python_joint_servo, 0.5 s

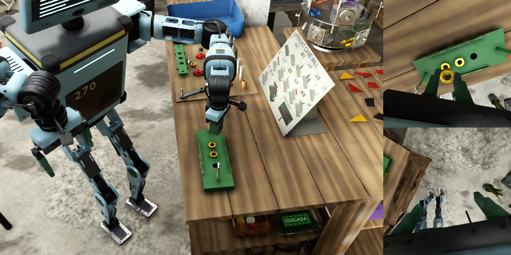R joints -1 136 33 110 132 -80 38, 408 -303 389, 0 0 -100, 0 -100 0, 110. L joints 100 39 -87 95 -97 89 66, 512 203 142, -1 1 -100, 17 -98 -1, 28. Torso joints 466. Base. Camera 999 -503 1012, -47 53 -71, 78 63 -4
right.servo_j([-0.021, 2.371, 0.569, 1.921, 2.297, -1.398, 0.658])
right.gripper.move(0.110)
left.servo_j([1.742, 0.681, -1.510, 1.656, -1.693, 1.552, 1.146])
left.gripper.move(0.028)
torso.move(0.466)
base.move(0.000, 0.000, 0.000)

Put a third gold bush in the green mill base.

right.servo_j([-0.018, 2.371, 0.570, 1.923, 2.299, -1.399, 0.659])
left.servo_j([1.672, 0.415, -1.581, 1.340, -1.757, 1.427, 0.931])
left.gripper.move(0.000)
